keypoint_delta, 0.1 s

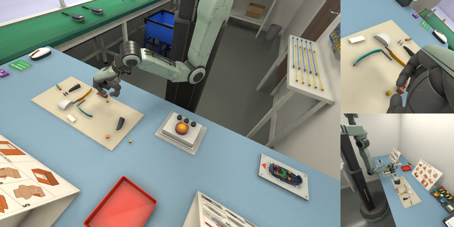R -229 548 548, 1 100 -1, -95 1 30, 7, tips 22 38 129, 24 75 131, 8 52 90, -13 48 80. Base. Camera 621, 9 76 64, 99 -11 0

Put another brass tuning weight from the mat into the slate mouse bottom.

R481524516498500499499500502t500500500i500500500m500500500r500500500 B500500500
